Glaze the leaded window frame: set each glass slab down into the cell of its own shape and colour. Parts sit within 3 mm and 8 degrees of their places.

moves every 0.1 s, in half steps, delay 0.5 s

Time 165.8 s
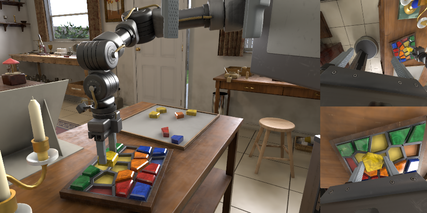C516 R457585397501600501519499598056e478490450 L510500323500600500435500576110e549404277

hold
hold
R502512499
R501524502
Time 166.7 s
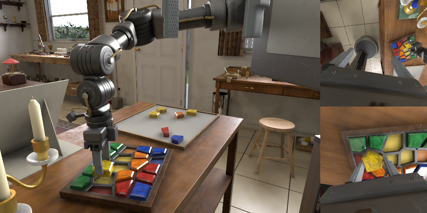C516 R456589391500600500507500600056e478493440 L510500323500600500435500576110e549404277

R501508502
hold
hold
hold
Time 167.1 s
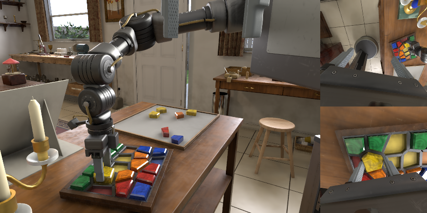C516 R456593391500600500507500600056e479496439 L510500323500600500435500576110e550404277

R500500500
R500502500500500500510
R500502500500500500508
hold
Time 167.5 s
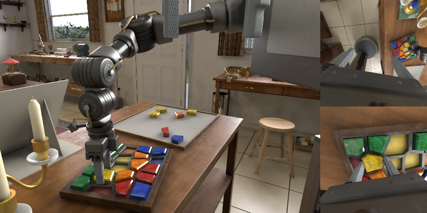C516 R456595391500600500507500600056e479496439 L510500323500600500435500576110e550404277

hold
R500494500
R500484500
R500470500
R500462500
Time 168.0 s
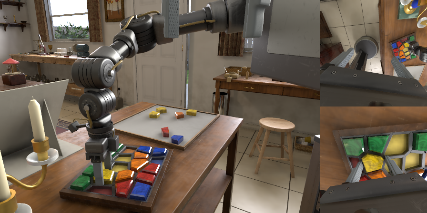C516 R456595391500600500507500600064e479497439 L510500323500600500435500576110e549404277

R503462507
R514470520
R524480542500502500500
R534484565
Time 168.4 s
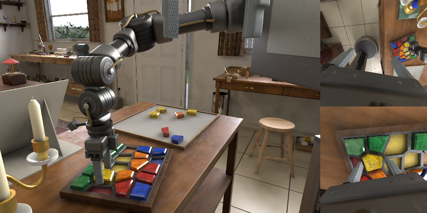C516 R456593391500600500507500600064e479496439 L510500323500600500435500576110e549404277

R545488584500504500500
R554494598502504499500e519490603
R558498607502504499500e526486608
R560498606
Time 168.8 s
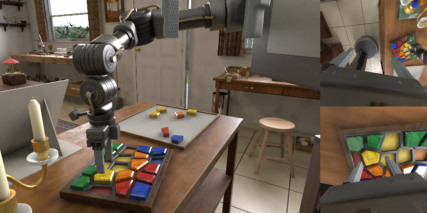C516 R457586393500600500507500600064e478491443 L510500323500600500435500576110e549404277

R561500607500504500500
R560500609
R560500609500504497500
R561500610500504497500
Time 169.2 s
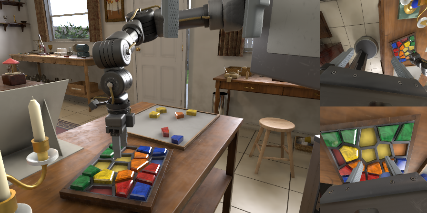C516 R467584411500600500510500600064e480489461 L510500323500600500435500576110e549404277

R560500606500504500500
R560500609
R560500609500504500500
R560500609
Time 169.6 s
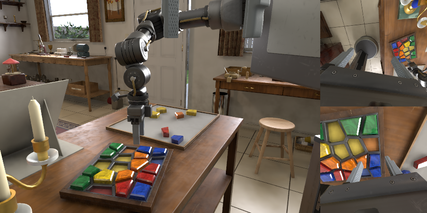C516 R479584433499600500512500599064e488488483 L510500323500600500435500576110e549404277

R560500609502504499500
R560500609
R560500606500504500500
R560500606500504500500
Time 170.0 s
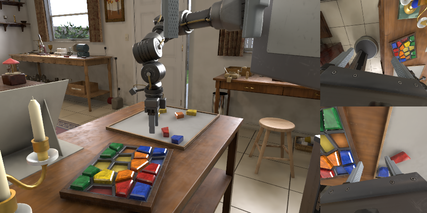C516 R492584458499600500515500599064e508487509 L510500323500600500435500576110e549404277

R560500609500504500500
R560500609
R558500607500504500500
R561502607502504499500e615488515
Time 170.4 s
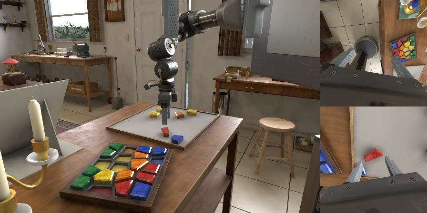C516 R504584479500600500517500599064e532485525 L510500323500600500435500576110e549404277

R560502609502504499500e606492510
R558502607500504500500e598492503
R560504606e583486497
R557506603501504502500e570488497
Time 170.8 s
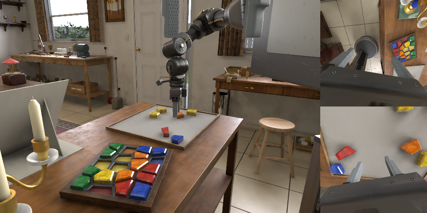C516 R516584501500600500520500598064e557481533 L510500323500600500435500576110e549404277

R550506591e550492495
R538504572e532496495
R524504545502502499500e514498499
R511502520
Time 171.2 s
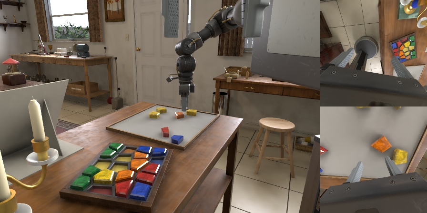C516 R527585521500600500522500598064e573480534 L510500323500600500435500576110e549404277

R503500503
hold
hold
R502516499498500501494
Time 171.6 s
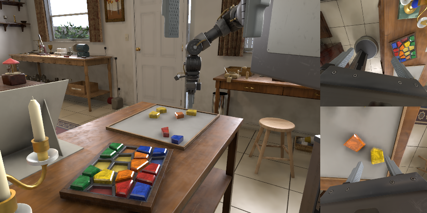C516 R536586537500600500524500597064e584478533 L510500323500600500435500576110e549404277

R502532499
R499540498
R499536498
R500528500500502500500
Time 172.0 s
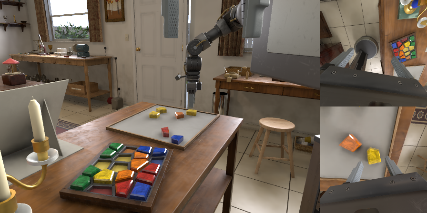C516 R537586539500600501524499597064e584478533 L510500323500600500435500576110e549404277

R502518499
hold
R500502500
hold
